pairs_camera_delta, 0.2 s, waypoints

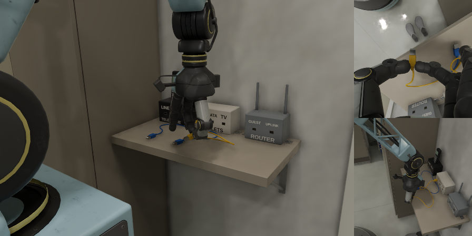R 46 44 760, 2 96 30, -30 -27 91, 6, tips 0 -17 157, 30 98 175, 0 13 159, -30 108 170. Camera 329, -3 -96 -29

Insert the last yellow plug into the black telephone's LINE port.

position x=-37 y=-13 z=+40 rotation rx=+1.3 ry=+34.4 rz=+10.7 grip=-6 thumb thumb_x=+0 thumb_y=+15 thumb_z=-9 index index_x=+0 index_y=+0 index_z=+0 middle middle_x=+0 middle_y=-24 middle_z=-15 ring ring_x=+0 ring_y=+0 ring_z=+0
